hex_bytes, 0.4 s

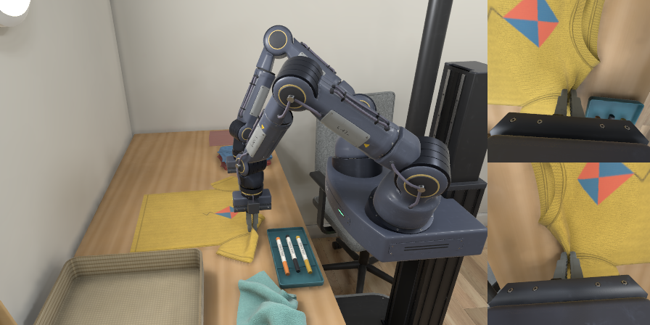R -16 669 1157, 0 100 0, -99 0 -11, 6. L 13 670 912, 0 100 0, 99 0 11, 6. Base. Camera 1473, -1 44 90, 100 2 0

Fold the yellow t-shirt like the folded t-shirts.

7FD83265E80180781BFE88057CA663800800800FE0800800800
